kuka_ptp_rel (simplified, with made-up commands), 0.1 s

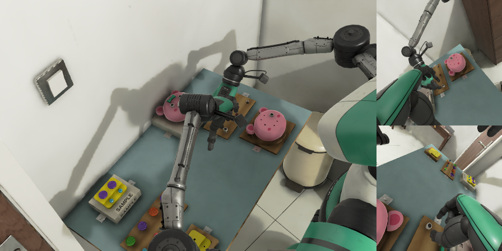R joints 96 51 -103 78 132 -62 -79, 537 -196 56, -1 5 -100, -1 100 5, 15, tips 15 26 125, 15 68 125, 6 43 74, -10 40 66, -21 39 60. L joints 95 30 -74 99 99 -69 -15, 455 -51 224, 0 0 -100, -11 99 0, 96, tips 15 28 114, 21 -121 114, 4 -123 115, -13 -122 111, -28 -117 92. Torso joints 227. Base. Camera 107 513 1044, 41 -49 -77, -82 -57 -7

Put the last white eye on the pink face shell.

R: PTP_REL {A1 -0.64, A2 -0.34, A3 -0.49, A4 -0.33, A5 0.24, A6 0.81, A7 -0.70}
R: GRIP(14.9)
L: PTP_REL {A1 -0.06, A2 0.02, A3 -0.03, A4 0.03, A5 -0.03, A6 0.05, A7 -0.01}
L: GRIP(95.8)
